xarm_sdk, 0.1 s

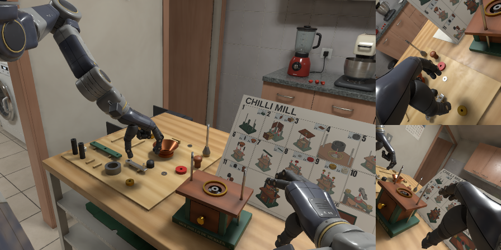R 580 -140 1034, 5 65 -75, 26 72 64, 96, tips 15 -12 123, 21 106 124, 4 106 125, -13 107 122, -28 104 102. L 389 225 997, 0 -1 -100, -99 -11 0, 62, tips 15 -9 124, 23 -85 126, 6 -85 125, -10 -40 66, -21 -39 60. Base. Camera 269 -473 1392, 31 86 -40, 94 -33 3
right.set_servo_cartesian([580.0, -139.7, 1033.9, 139.5, -7.6, 166.8])
right.set_gripper_position(850)
right.move_thumb(14.9, -12.0, 123.1)
right.move_index(21.1, 105.7, 124.2)
right.move_middle(3.9, 106.3, 125.3)
right.move_ring(-12.5, 106.7, 121.6)
right.move_little(-28.1, 104.4, 102.2)
left.set_servo_cartesian([389.5, 225.3, 997.1, -179.9, -0.9, -83.5])
left.set_gripper_position(547)
left.move_thumb(15.2, -8.6, 124.3)
left.move_index(23.3, -85.4, 125.6)
left.move_middle(6.5, -85.3, 125.3)
left.move_ring(-9.7, -40.3, 66.1)
left.move_little(-20.7, -38.8, 59.7)
base.move(0.0, 0.0, 0.0)

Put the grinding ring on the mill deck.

right.set_servo_cartesian([580.0, -139.6, 1034.0, 139.6, -7.6, 166.7])
left.set_servo_cartesian([362.8, 266.3, 984.8, -179.9, -0.9, -89.5])
left.set_gripper_position(549)
left.move_thumb(15.3, -8.9, 124.4)
left.move_middle(6.5, -84.8, 125.0)
left.move_ring(-9.8, -40.3, 66.4)
left.move_little(-21.2, -38.8, 59.1)
